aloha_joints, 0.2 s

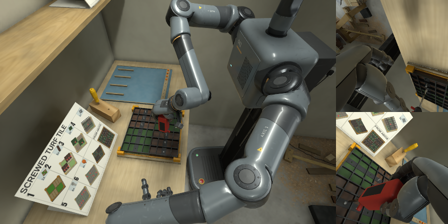R joints 105 16 -99 107 78 -94 128, 445 93 1113, -11 -23 -97, 93 -37 -2, 35, tips 18 20 123, 26 72 125, 6 71 125, -14 43 57. L joints 52 66 -68 55 135 -106 114, 487 367 1037, -3 -97 -24, 76 -18 63, 94, tips 17 8 123, 29 -101 125, 6 -103 125, -13 -40 67. Torso joints 827. Base. Camera 448 561 1726, -3 -63 -77, -100 5 0
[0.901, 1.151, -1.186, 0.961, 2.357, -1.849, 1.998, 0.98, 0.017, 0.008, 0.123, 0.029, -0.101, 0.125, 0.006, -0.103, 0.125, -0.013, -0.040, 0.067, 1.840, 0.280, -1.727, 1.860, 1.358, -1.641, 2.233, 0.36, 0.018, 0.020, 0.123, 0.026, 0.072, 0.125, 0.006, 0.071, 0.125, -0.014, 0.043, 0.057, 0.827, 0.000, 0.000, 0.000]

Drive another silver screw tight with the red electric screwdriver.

[0.901, 1.152, -1.186, 0.964, 2.357, -1.848, 1.998, 0.98, 0.017, 0.008, 0.123, 0.029, -0.101, 0.125, 0.006, -0.103, 0.125, -0.013, -0.041, 0.067, 1.840, 0.275, -1.723, 1.852, 1.365, -1.645, 2.230, 0.20, 0.023, 0.069, 0.101, 0.024, 0.045, 0.116, 0.006, 0.047, 0.113, -0.013, 0.043, 0.056, 0.827, 0.000, 0.000, 0.000]
